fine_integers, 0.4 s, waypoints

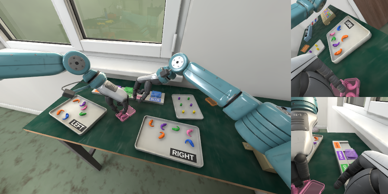R 599 131 41, -50 29 -82, 50 87 0, 6, tips 15 32 124, 15 62 126, 6 44 74. L 528 184 25, 0 0 -100, -13 99 0, 4, tips 15 -33 125, 16 -60 126, 7 -44 66. Base. Camera 284 19 356, 72 17 -68, 23 -97 0
59943,13084,4060,-6584,-24544,-2065,554,1519,3215,12428,1533,6153,12562,610,4384,7426,52765,18394,2493,-1997,31339,-18,406,1489,-3294,12472,1556,-5994,12566,652,-4407,6560,0,0,0

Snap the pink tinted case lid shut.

59945,13084,4042,-6582,-24544,-2064,517,1529,3243,12434,1511,6149,12556,605,4396,7429,52768,18392,2850,-1993,31339,-17,619,1503,-3260,12471,1518,-6119,12573,655,-4463,7075,1,0,0
